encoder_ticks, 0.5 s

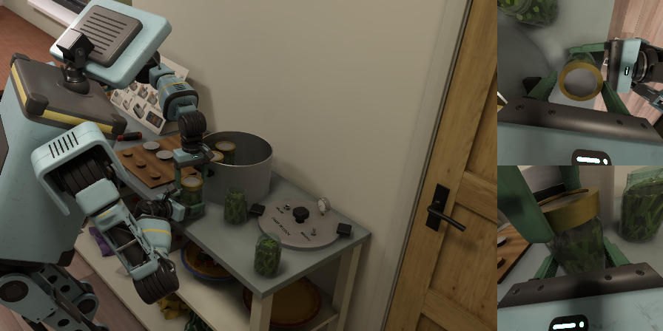R joints 48 26 -79 116 -44 -59 -101, 445 8 44, 90 39 -20, 39 -92 -2, 75. L joints 124 13 -110 101 97 -71 0, 438 8 121, 1 -1 -100, -100 -8 -1, 82. Torso joints 436. Base. Camera -151 -1441 1082, 42 76 -49, 89 -44 7
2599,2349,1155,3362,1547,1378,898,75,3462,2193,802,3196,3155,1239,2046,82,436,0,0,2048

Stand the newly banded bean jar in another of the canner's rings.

2598,2349,1155,3363,1546,1379,899,69,3456,2195,809,3196,3149,1233,1964,63,436,0,0,2048
